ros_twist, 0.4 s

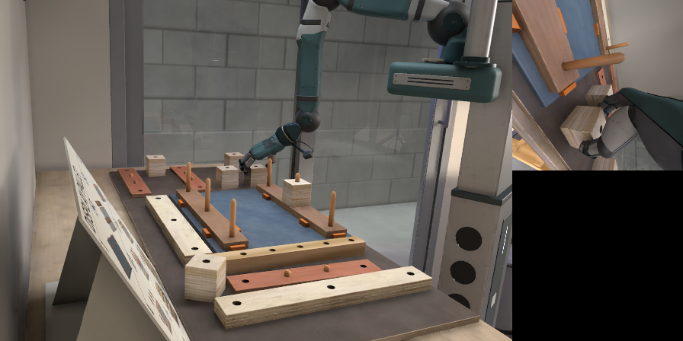R 539 187 61, 52 -29 -81, 48 88 0, 50, tips 15 13 124, 24 79 125, 7 79 125. Base. Camera -357 1334 414, 60 -77 -24, -78 -62 5

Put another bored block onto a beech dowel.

twist: {linear: {x: -0.016, y: 0.010, z: 0.139}, angular: {x: 0.00, y: 0.00, z: 0.02}}
gripper: {position: 0.035}
thumb: {thumb_x: 0.000, thumb_y: 0.000, thumb_z: 0.000}
index: {index_x: 0.000, index_y: -0.004, index_z: -0.001}
middle: {middle_x: -0.002, middle_y: -0.004, middle_z: -0.001}
cmd_vel: {linear: {x: 0.000, y: 0.000}, angular: {z: 0.000}}
